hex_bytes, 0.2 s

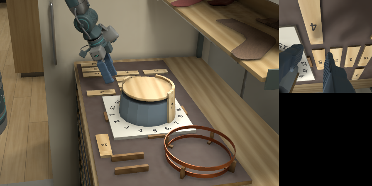R -84 607 1330, 40 91 12, 11 -17 98, 48. Base. Camera 701, 2 46 89, 100 -5 0

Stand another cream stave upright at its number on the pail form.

8E39278397D09A0743777800800800
